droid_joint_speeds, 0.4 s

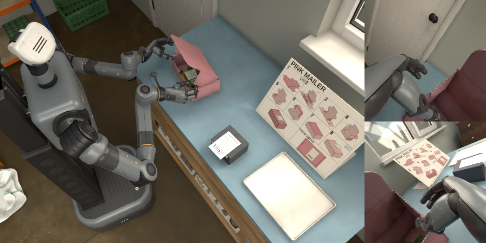R joints 28 28 -65 108 -37 -87 164, 570 -22 128, 84 40 -37, 44 -90 1, 30, tips 17 23 124, 26 70 125, 6 70 125, -13 40 67. L joints -4 38 -30 120 -37 -58 150, 573 224 127, 85 -37 -38, -41 -91 -1, 80, tips 17 2 124, 28 -95 124, 6 -95 124, -13 -40 66. Torso joints 566. Base. Camera 253 -836 1288, 15 49 -86, 91 -40 -7

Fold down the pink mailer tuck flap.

[-0.03, -0.20, -0.05, 0.26, -0.16, -0.49, -0.91, 0.68, 0.000, 0.000, 0.000, 0.000, 0.000, 0.000, 0.000, 0.000, 0.000, 0.000, 0.000, 0.000, -0.09, 0.57, 0.01, 0.41, 0.24, -0.31, -0.88, 0.16, 0.000, 0.000, 0.000, 0.000, 0.000, 0.000, 0.000, 0.000, 0.000, 0.000, 0.000, 0.000, -0.002, 0.000, 0.000, 0.000]
